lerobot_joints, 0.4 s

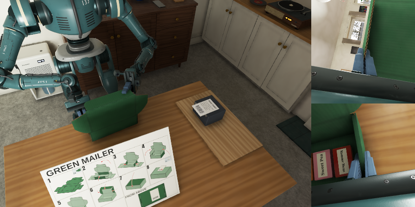R joints 49 36 -74 109 21 -76 70, 507 -117 871, 62 3 -79, 4 -100 0, 9. L joints 20 32 -36 105 0 -2 -61, 556 77 1034, 78 -61 16, 21 1 -98, 2. Torso joints 435. Base. Camera 1191 -116 1688, -59 32 -74, 45 89 4
{"right_j1.pos": 48.6, "right_j2.pos": 35.8, "right_j3.pos": -73.9, "right_j4.pos": 108.8, "right_j5.pos": 20.6, "right_j6.pos": -76.0, "right_j7.pos": 69.5, "right_grip.pos": 8, "left_j1.pos": 19.7, "left_j2.pos": 31.9, "left_j3.pos": -36.4, "left_j4.pos": 104.8, "left_j5.pos": 0.4, "left_j6.pos": -1.6, "left_j7.pos": -60.5, "left_grip.pos": 2, "t1.pos": 435.3, "forward.pos": 0.0, "left.pos": 0.0, "turn_left.pos": 0.0}

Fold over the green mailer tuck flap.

{"right_j1.pos": 49.2, "right_j2.pos": 36.2, "right_j3.pos": -74.9, "right_j4.pos": 108.9, "right_j5.pos": 20.7, "right_j6.pos": -75.3, "right_j7.pos": 70.5, "right_grip.pos": 0, "left_j1.pos": 17.0, "left_j2.pos": 19.7, "left_j3.pos": -28.6, "left_j4.pos": 85.1, "left_j5.pos": -8.1, "left_j6.pos": 31.4, "left_j7.pos": -78.3, "left_grip.pos": 0, "t1.pos": 435.7, "forward.pos": -0.1, "left.pos": 0.1, "turn_left.pos": 0.0}
